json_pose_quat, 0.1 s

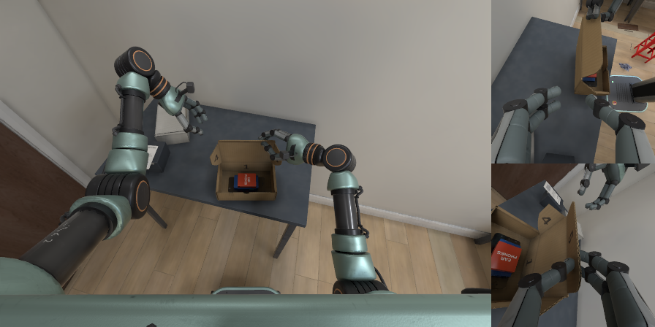R 568 -63 1006, 57 74 -35, 54 -1 84, 0, tips 0 -5 143, 12 12 147, -12 6 146. L 616 145 1037, 0 -53 -85, -100 0 0, 36, tips 0 27 146, 12 -26 146, -12 -26 146. Base. Head 0 55. Camera 122 0 1523, 57 0 -82, 0 -100 0
{"right": {"position": [0.568, -0.063, 1.006], "rotation": [0.057, 0.430, 0.701, 0.566], "gripper": 0.000, "thumb": [0.000, -0.005, 0.143], "index": [0.012, 0.012, 0.147], "middle": [-0.012, 0.006, 0.146]}, "left": {"position": [0.616, 0.145, 1.037], "rotation": [0.196, 0.679, -0.680, 0.196], "gripper": 0.036, "thumb": [0.000, 0.027, 0.146], "index": [0.012, -0.026, 0.146], "middle": [-0.012, -0.026, 0.146]}, "base": [0.000, 0.000, 0.000], "head": [-0.001, 0.960]}

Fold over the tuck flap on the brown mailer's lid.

{"right": {"position": [0.566, -0.063, 0.980], "rotation": [0.149, 0.353, 0.690, 0.614], "thumb": [0.000, 0.006, 0.137], "index": [0.012, -0.005, 0.140], "middle": [-0.012, -0.006, 0.141]}, "left": {"position": [0.618, 0.145, 1.035], "rotation": [0.197, 0.679, -0.680, 0.196], "gripper": 0.037, "thumb": [0.000, 0.028, 0.146]}, "head": [0.000, 0.960]}
